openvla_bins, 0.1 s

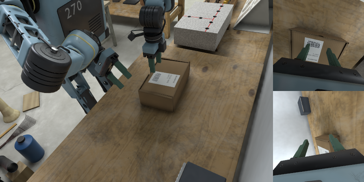R -47 -39 770, 70 71 -5, -40 45 80, 70. L 80 -109 848, 13 70 70, 43 -67 60, 57. Base. Camera 658, -14 -70 -70

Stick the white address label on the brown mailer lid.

128 128 128 128 128 128 162 133 111 137 127 129 128 171 128 128 128
